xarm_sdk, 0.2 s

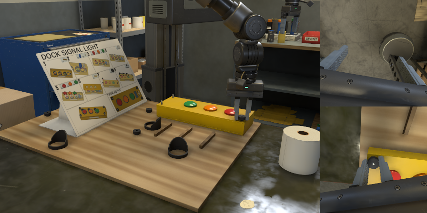R 561 -254 76, 0 0 -100, -79 -62 0, 23. L 321 462 283, 0 0 -100, 0 -100 0, 110. Base. Camera 1096 -1083 458, -71 62 -34, 66 75 0
right.set_servo_cartesian([561.1, -254.3, 76.4, -180.0, 0.1, -51.8])
right.set_gripper_position(179)
left.set_servo_cartesian([321.4, 462.5, 283.4, 179.9, 0.0, 0.0])
left.set_gripper_position(850)
base.move(0.0, 0.0, 0.0)

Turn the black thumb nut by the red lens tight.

right.set_servo_cartesian([561.3, -254.2, 76.2, -180.0, -0.1, -51.8])
right.set_gripper_position(124)
left.set_servo_cartesian([321.4, 462.3, 283.6, 180.0, 0.0, 0.0])
